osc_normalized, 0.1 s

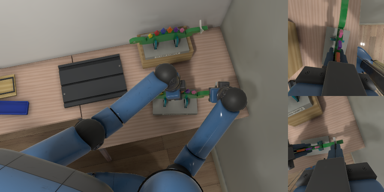R 494 -423 179, 42 3 -91, 7 -100 0, 5. L 500 -284 110, 2 -29 -96, -100 -6 0, 19. Base. Camera 79 -159 1336, 32 1 -95, 5 -100 1

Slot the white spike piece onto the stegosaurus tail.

[0.001, 0.000, -0.015, 0.000, 0.000, 0.000, 1.00, -0.002, 0.001, -0.011, 0.000, 0.000, 0.000, 1.00, 0.000, 0.000, 0.000]
